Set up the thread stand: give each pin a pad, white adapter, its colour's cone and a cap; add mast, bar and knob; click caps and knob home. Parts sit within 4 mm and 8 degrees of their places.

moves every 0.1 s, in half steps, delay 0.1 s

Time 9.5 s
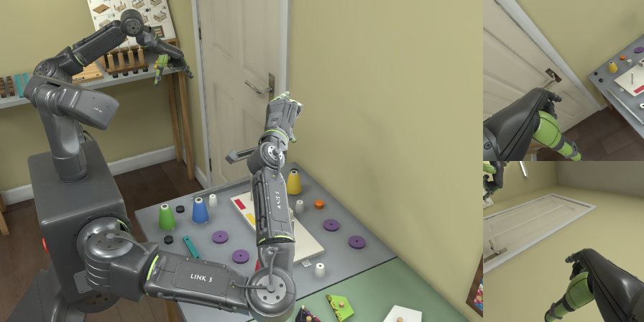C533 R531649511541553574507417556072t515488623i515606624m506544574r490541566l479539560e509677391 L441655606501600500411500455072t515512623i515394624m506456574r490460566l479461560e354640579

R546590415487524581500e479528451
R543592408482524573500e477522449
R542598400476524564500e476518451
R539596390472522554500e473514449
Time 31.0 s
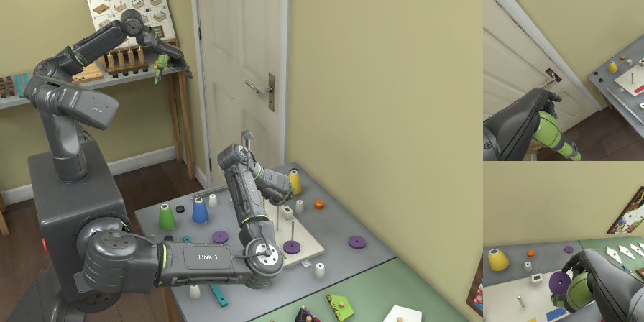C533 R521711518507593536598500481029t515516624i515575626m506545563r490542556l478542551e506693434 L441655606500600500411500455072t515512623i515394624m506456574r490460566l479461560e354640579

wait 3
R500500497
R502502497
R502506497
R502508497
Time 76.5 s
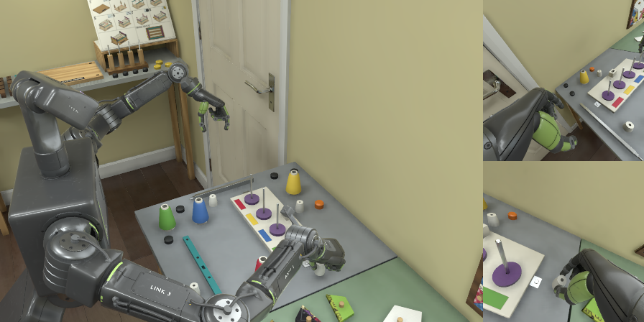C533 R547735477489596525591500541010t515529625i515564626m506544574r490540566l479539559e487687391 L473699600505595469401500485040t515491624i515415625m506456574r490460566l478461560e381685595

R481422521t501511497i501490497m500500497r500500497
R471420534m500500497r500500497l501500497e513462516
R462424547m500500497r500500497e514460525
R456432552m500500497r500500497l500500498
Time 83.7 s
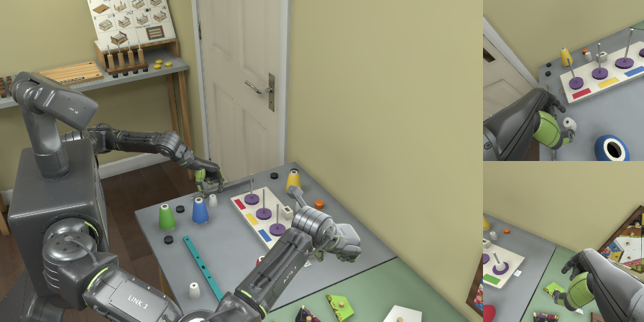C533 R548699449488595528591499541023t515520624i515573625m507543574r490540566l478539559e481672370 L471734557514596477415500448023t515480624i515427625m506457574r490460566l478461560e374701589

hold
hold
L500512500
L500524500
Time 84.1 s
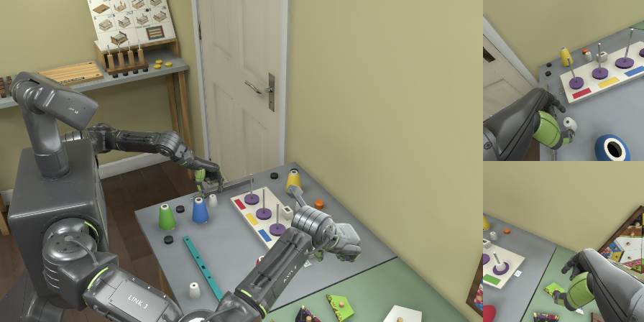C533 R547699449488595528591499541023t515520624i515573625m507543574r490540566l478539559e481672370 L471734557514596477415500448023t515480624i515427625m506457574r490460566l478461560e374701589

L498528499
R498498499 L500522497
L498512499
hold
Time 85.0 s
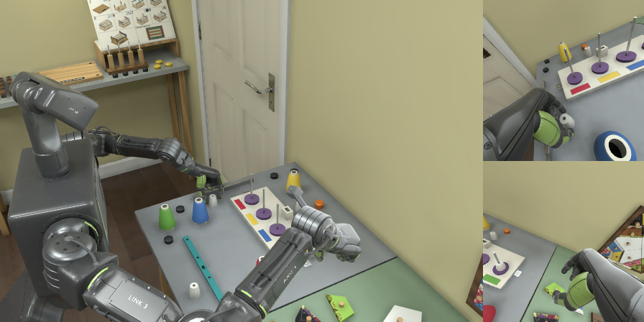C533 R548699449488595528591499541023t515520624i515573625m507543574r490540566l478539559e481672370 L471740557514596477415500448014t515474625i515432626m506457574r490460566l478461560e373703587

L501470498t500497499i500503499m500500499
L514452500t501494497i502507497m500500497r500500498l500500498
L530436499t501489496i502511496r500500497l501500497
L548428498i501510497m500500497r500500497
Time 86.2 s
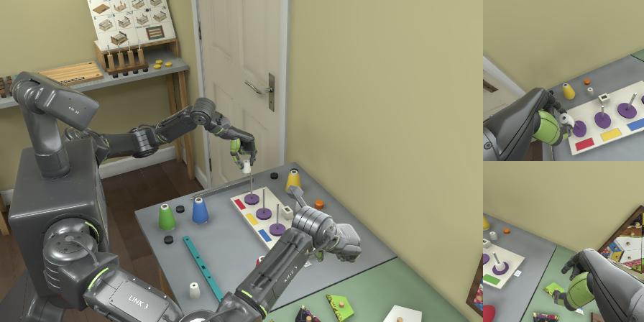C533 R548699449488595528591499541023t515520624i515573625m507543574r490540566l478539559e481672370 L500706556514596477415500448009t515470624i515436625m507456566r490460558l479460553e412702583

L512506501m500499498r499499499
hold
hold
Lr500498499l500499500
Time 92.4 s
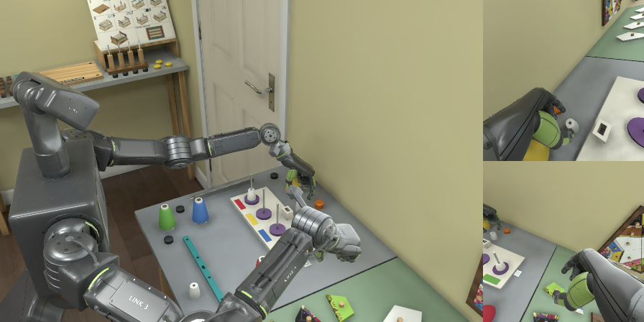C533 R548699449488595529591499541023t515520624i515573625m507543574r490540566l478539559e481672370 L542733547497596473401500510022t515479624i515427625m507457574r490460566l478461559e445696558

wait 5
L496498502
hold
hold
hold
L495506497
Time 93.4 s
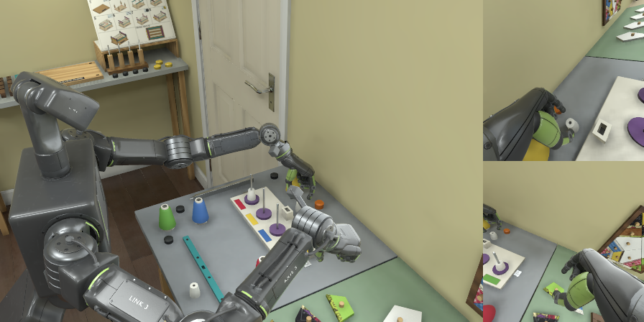C533 R548699449488595529591499541023t515520624i515573625m507543574r490540566l478539559e481672370 L542733547497596473401500510022t515479624i515427625m507457574r490460566l478461559e444696558

L493516495
L495524497
L496526499498500499500
L497524500
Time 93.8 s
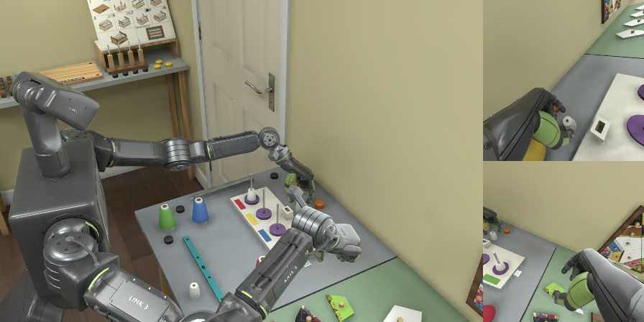C533 R548699449488595529591499541023t515520624i515573625m507543574r490540566l478539559e481672370 L541737546497596473401500510022t515479624i515427625m507457574r490460566l478461559e444698557

L497516500
L498508499
L497502500
hold
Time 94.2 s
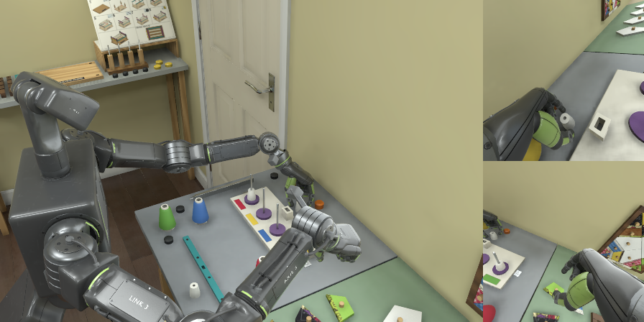C533 R548699449488595529591499541023t515520624i515573625m507543574r490540566l478539559e481672370 L541741546497596472401500510022t515479624i515427625m507457574r490460566l478461559e443699557

hold
Lt500488500i500512500
L497494500
L497484500t500489500i501512500
L496468499t500499499i500503499
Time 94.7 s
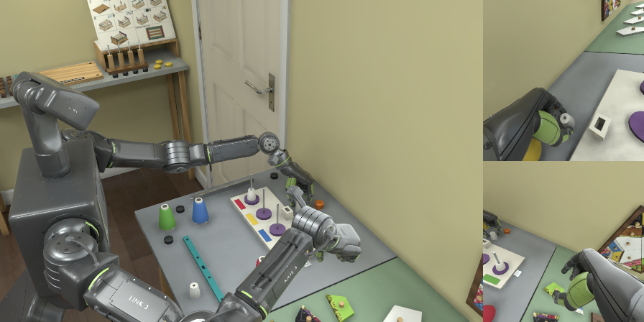C533 R548699449488595529591499541023t515520624i515573625m507543574r490540566l478539559e481672370 L541741546497596472401500510011t515472625i515435626m507457574r490460566l478461559e443699557

L482450494500504500500t501495498i501507497m500500498r500500498l500499499e493488520
L468436490500506500500t501490497i501510496m500500497r500500497l501500497
L452430485500508500500t501489497m500500497l501499497
L438428480499508502500t501488497i501510497m500500497r500500497
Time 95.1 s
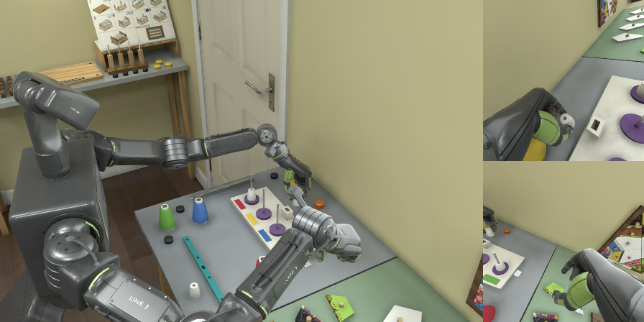C533 R548699449488595529591499541023t515520624i515573625m507543574r490540566l478539559e481672370 L538731545497596473401500512010t515472624i515437625m507457572r490460564l478461558e441698561

L432428479499508502500m500500497r500500497l501499498
L430430477499510502500m500500497l500500498
L432434479499510502500m500500497r500500497l500500498
L435440478499508502500
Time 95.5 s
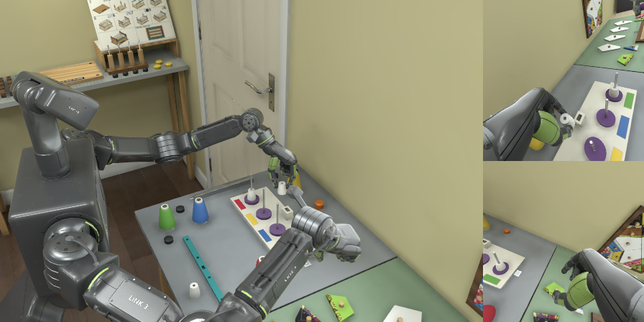C533 R548699449488595529591499541023t515520624i515573625m507543574r490540566l478539559e481672370 L525716541495596473402500518010t515471624i515437625m507456569r490460561l479460555e434699569

L444454482499506502500m500500497r500499497l500499498
L456470486499506502500
L471490492m500500497r500499498l500499498
L488506496
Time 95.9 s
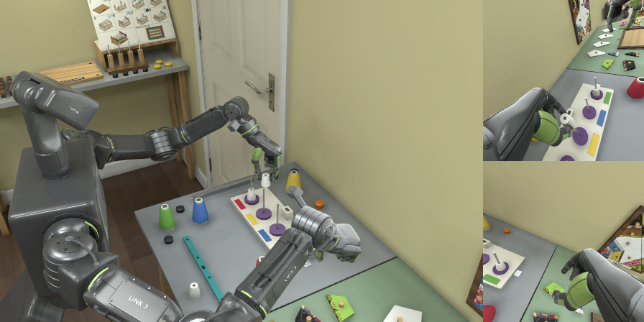C533 R548699449488595529591499541023t515520624i515573625m507543574r490540566l478539559e481672370 L513706537494596473403500523010t515471624i515437625m507456565r490459558l478459553e429698573

L496508499
Lm499499499r499499499l500499499
hold
hold
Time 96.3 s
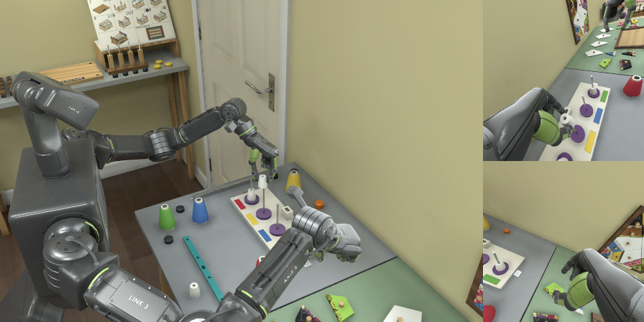C533 R548699449488595529591499541023t515520624i515573625m507543574r490540566l478539559e481672370 L512708537493596473403500523010t515471624i515437625m506455563r490458556l478458551e428699574

hold
L500500500
L502502501
L503504502501500498500
L502508501
L498508499
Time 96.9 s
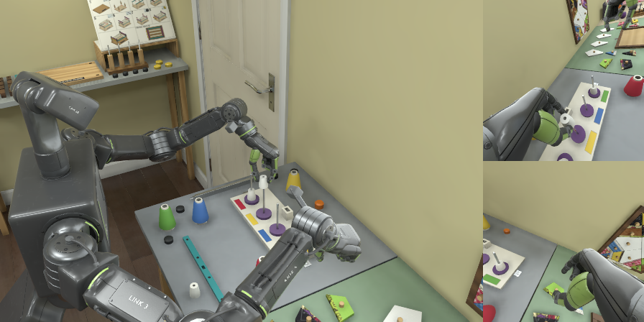C533 R548699449488595529591499541023t515520624i515573625m507543574r490540566l478539559e481672370 L513708537494596473403500523010t515471624i515437625m506455563r490458556l478458551e428700573

L497508500
L497508500
L497508500
L497504500
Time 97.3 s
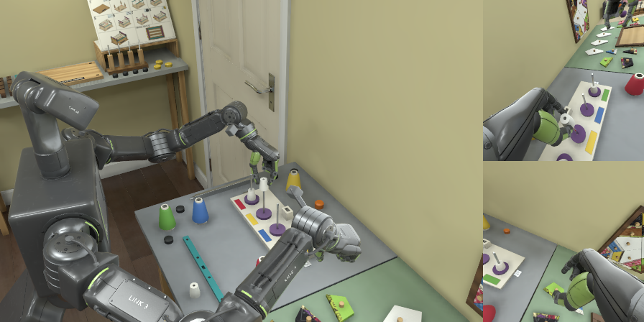C533 R548699449488595529591499541023t515520624i515573625m507543574r490540566l478539559e481672370 L513711537494596473403500523010t515471624i515437625m506455563r490458556l478458551e428701573

hold
hold
L497512500
L497528500
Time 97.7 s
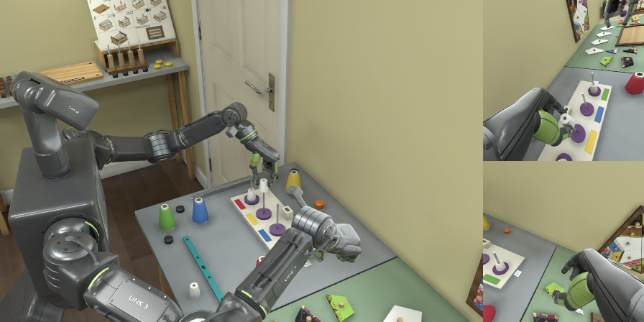C533 R548699449488595529591499541023t515520624i515573625m507543574r490540566l478539559e481672370 L513712537494596473403500523010t515471624i515437625m506455563r490458556l478458551e427701573

L497544500
L499554502
L499560502
L498558499
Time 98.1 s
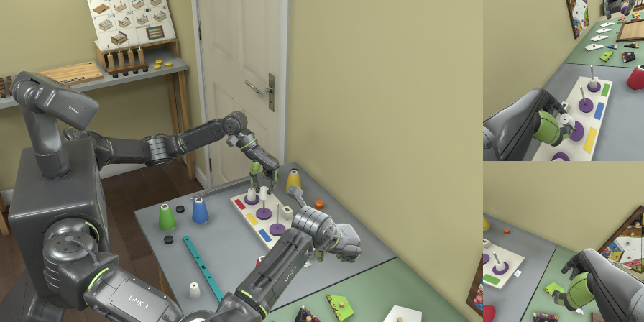C533 R548699449488595529591499541023t515520624i515573625m507543574r490540566l478539559e481672370 L513721537494596473403500523010t515471624i515437625m506455563r490458556l478458551e425705573

L498548499
L497538500
L497526500500500500500
L497516500
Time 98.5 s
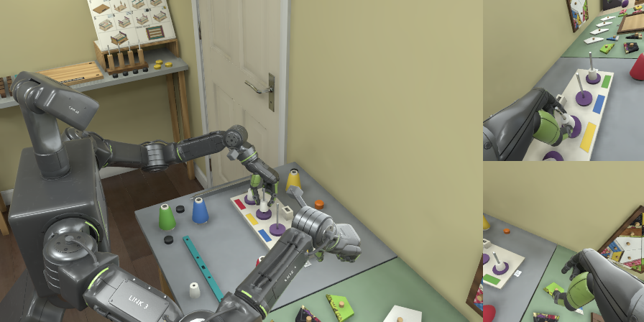C533 R548699449488595529591499541023t515520624i515573625m507543574r490540566l478539559e481672370 L513732537494596473403500523010t515471624i515437625m506455563r490458556l478458551e422710571

hold
L498500499
hold
hold
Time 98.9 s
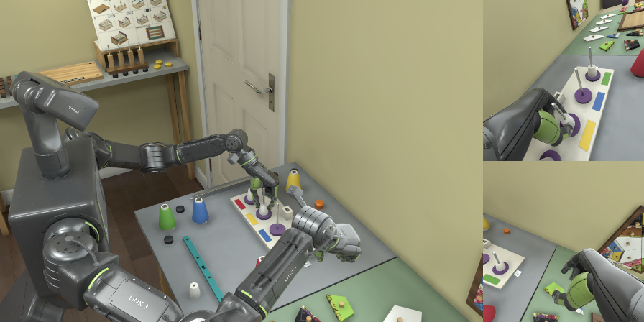C533 R548699449488595529591499541023t515520624i515573625m507543574r490540566l478539559e481672370 L513734537494596473403500523010t515471624i515437625m506455563r490458556l478458551e421711571

Lt501491498i501507499
Lt500497499i500502499
Lt500501500i500499500
Lt500504500i500497500
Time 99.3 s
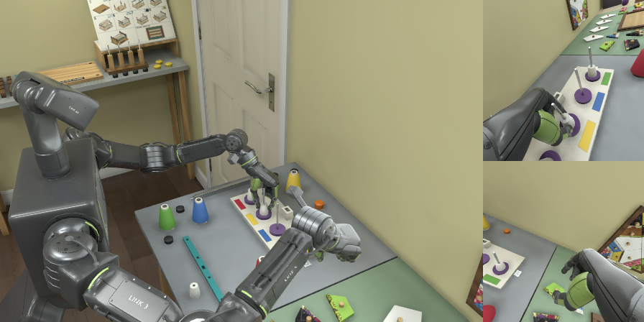C533 R548699449488595529591499541023t515520624i515573625m507543574r490540566l478539559e481672370 L513734537494596473403500523010t515471624i515436625m506455563r490458556l478458551e421711571

Lt500505500i500496500
Lt500508500i500492500m500501505r500500503l501502503
Lt500505500i500494500m500500506r500501504l501503504
Lm500500506r500502507l500501503
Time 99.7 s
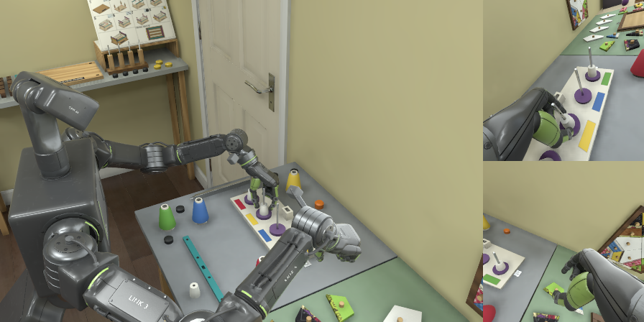C533 R548699449488595529591499541023t515520624i515573625m507543574r490540566l478539559e481672370 L513734537494596473403500523018t515477624i515431625m506456564r490458557l478458552e421711571

Lm500500506l500501502
Lr500501505l500500502
L499496502m500501503r500500502
L497488500m500500502r500500502l501500502
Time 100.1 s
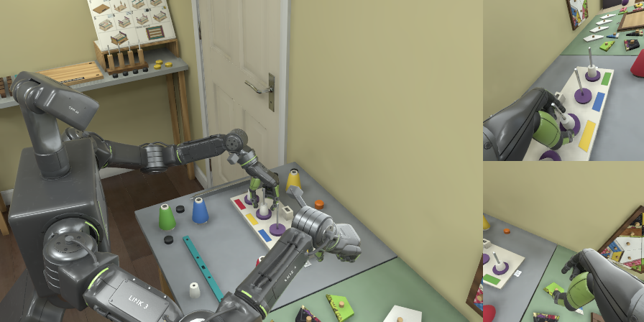C533 R548699449488595529591499541023t515520624i515573625m507543574r490540566l478539559e481672370 L513734537494596473403500523023t515480624i515427625m506456572r490460564l478460556e421711571

L497476500
L497458500l500500502
L497440500l500500502
L495416497
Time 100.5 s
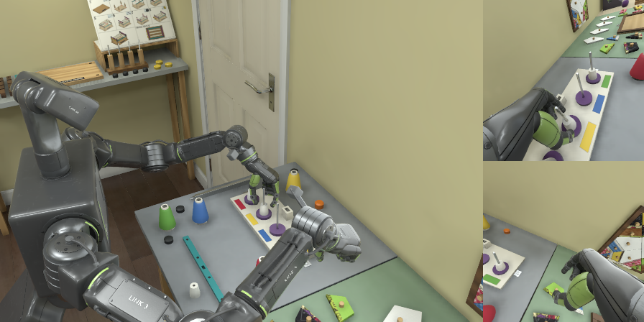C533 R548699449488595529591499541023t515520624i515573625m507543574r490540566l478539559e481672370 L513729537494596473403500523023t515480624i515427625m506457574r490460566l478460558e422709572

L489406487
L471436458e511478505
L450476425
L439508410
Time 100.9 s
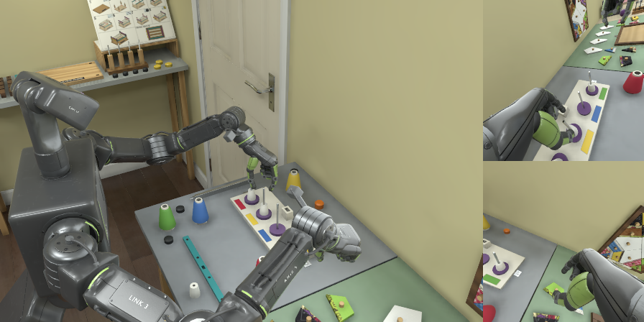C533 R548699449488595529591499541023t515520624i515573625m507543574r490540566l478539559e481672370 L510713533494596473403501523023t515480624i515427625m506457574r490460566l478460559e426703573

L438520407
L440524408
L439524410500502503500
L439524410
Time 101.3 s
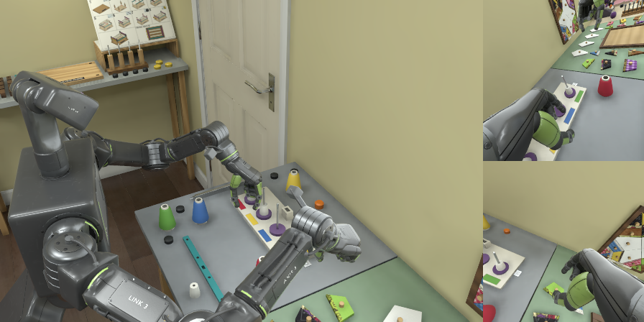C533 R548699449488595529591499541023t515520624i515573625m507543574r490540566l478539559e481672370 L497716513495596473403501523023t515480624i515427625m506457574r490460566l478460559e423709571

L439524410
L439524410500500500500
L439522410
L440522411
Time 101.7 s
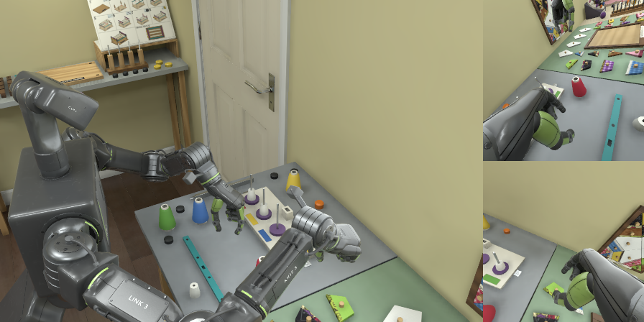C533 R548699449488595529591499541023t515520624i515573625m507543574r490540566l478539559e481672370 L485722493494596474403500523023t515480624i515427625m506457574r490460566l478460559e424716564

L440524411
L440524411
L443526415
L451524431
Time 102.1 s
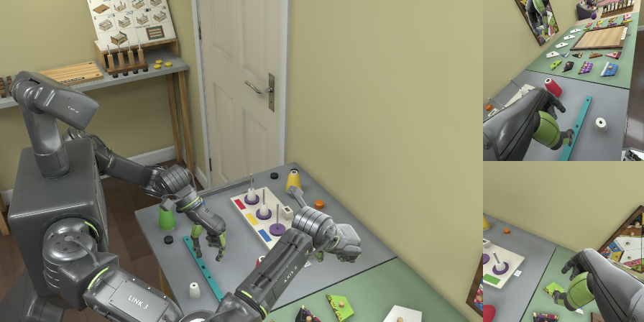C533 R548699449488595529591499541023t515520624i515573625m507543574r490540566l478539559e481672370 L472727474494596473403500523023t515480624i515427625m506457574r490460566l478460559e426723552

L464522450
L499500502
L499500502
hold
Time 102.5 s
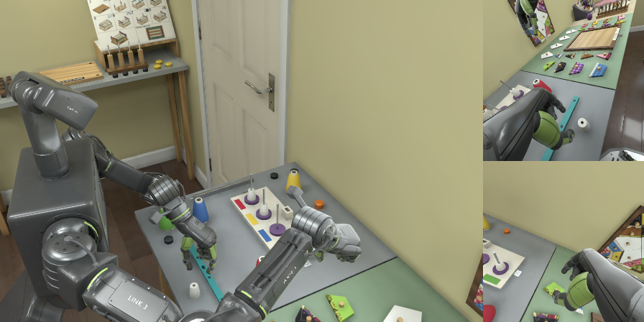C533 R548699449488595529591499541023t515520624i515573625m507543574r490540566l478539559e481672370 L468729467494596473403500523023t515480624i515427625m506457574r490460566l478460559e427725548

hold
hold
L499498502
Le507490510
Le511482515
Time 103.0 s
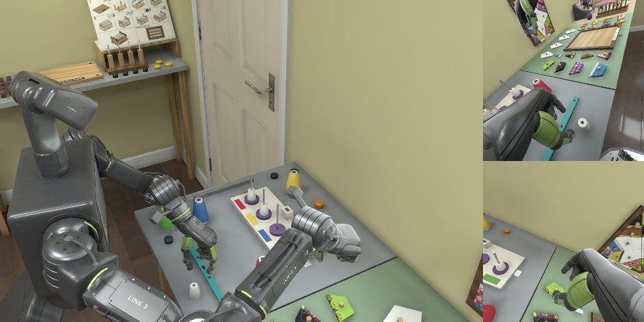C533 R548699449488595529591499541023t515520624i515573625m507543574r490540566l478539559e481672370 L468729467494596473403500523023t515480624i515427625m506457574r490460566l478460559e427725548

Le511482515
hold
hold
L497498500
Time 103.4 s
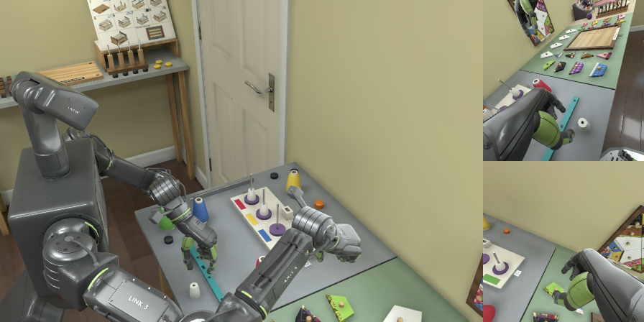C533 R548699449488595529591499541023t515520624i515573625m507543574r490540566l478539559e481672370 L468729468494596473403500523023t515480624i515427625m506457574r490460566l478460559e429722550

hold
Le504494505
Le517472522
Le529450535
L498498503e531438539
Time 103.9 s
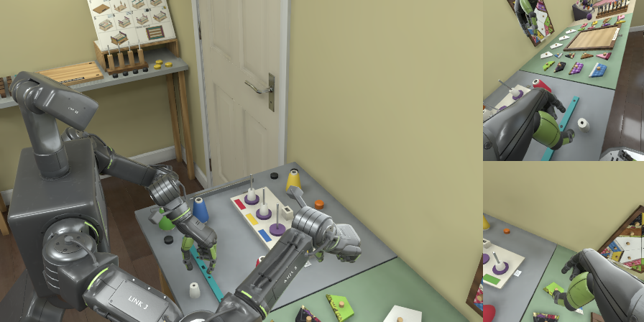C533 R548699449488595529591499541023t515520624i515573625m507543574r490540566l478539559e481672370 L468729467494596473403500524023t515480624i515427625m506457574r490460566l478460559e430720552

L498498503e531432536
Le530430531
L498498503500498500500e529430525
Le528428522
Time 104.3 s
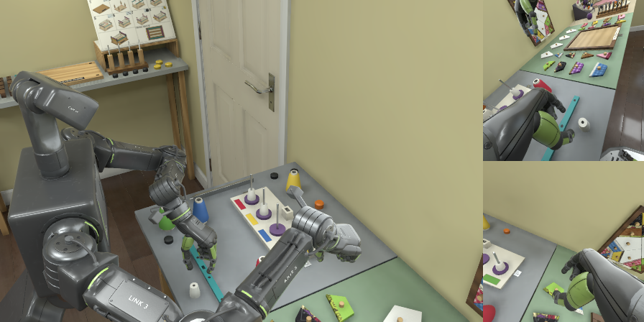C533 R548699449488595529591499541023t515520624i515573625m507543574r490540566l478539559e481672370 L468729467494596473403500524023t515480624i515427625m506457574r490460566l478460559e437706560

L499496502e526426519
Le524424515
L500498503e516440509
Le507470505
